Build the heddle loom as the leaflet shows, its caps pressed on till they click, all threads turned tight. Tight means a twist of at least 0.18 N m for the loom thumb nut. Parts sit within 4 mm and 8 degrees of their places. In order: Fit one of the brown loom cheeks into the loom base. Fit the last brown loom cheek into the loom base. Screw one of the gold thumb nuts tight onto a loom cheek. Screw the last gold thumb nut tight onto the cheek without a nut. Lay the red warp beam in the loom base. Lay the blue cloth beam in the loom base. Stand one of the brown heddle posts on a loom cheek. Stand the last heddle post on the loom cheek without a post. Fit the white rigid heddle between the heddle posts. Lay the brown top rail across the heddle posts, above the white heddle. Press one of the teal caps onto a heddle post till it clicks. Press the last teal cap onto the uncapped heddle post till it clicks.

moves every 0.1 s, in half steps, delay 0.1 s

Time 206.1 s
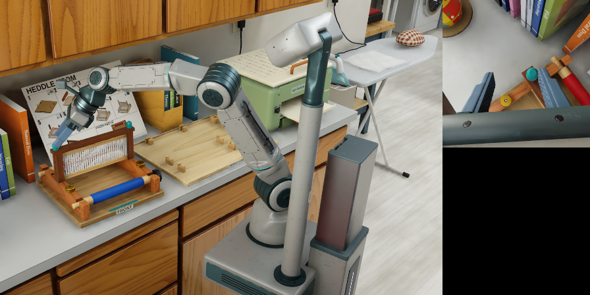C528 R393696613439578488482501598057e512637588

R551464440
R540472452
R522486474
R507496491
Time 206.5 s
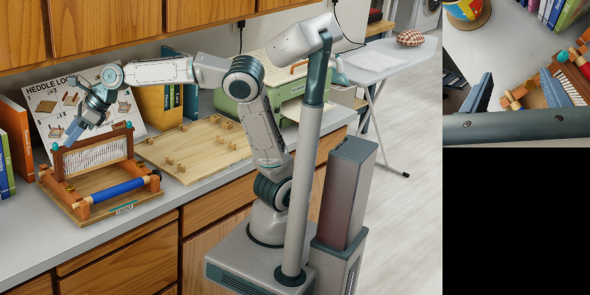C528 R403689601440579488482501598060e523633588

hold
hold
hold
hold
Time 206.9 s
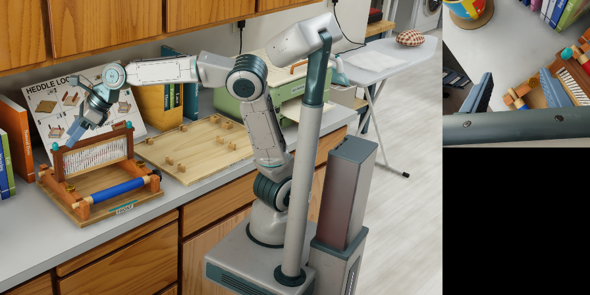C528 R403689601440579488482501598060e523633588

hold
hold
hold
hold
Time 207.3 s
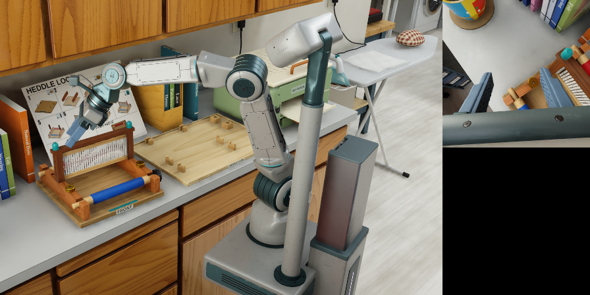C528 R403689601440579488482501598060e523633588

hold
hold
hold
hold
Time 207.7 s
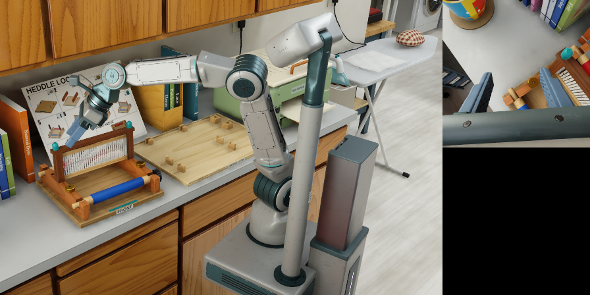C528 R403689601440579488482501598060e523633588

done
